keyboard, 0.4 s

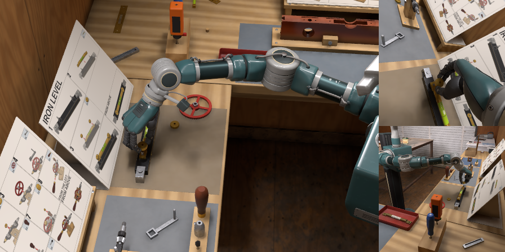R -152 1338 1161, 0 100 0, -79 0 -61, 20, tips 15 29 125, 24 64 126, 6 63 125, -10 43 56, -22 42 51. Base. Camera 1426, -1 74 68, 100 1 0

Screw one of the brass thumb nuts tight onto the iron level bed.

> f9 x15
